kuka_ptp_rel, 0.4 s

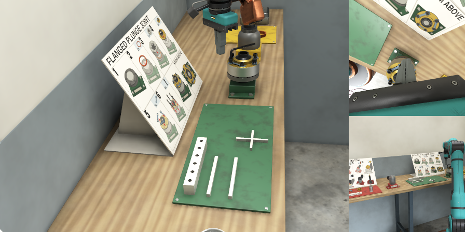R joints 39 19 77 0 84 103, 678 -492 946, 0 0 -100, 62 -78 0, 0. Camera 654 687 1427, 13 -85 -51, -99 -11 -8

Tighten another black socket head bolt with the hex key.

PTP_REL {A1 2.72, A2 -2.95, A3 4.18, A4 -0.19, A5 -1.47, A6 -7.94}
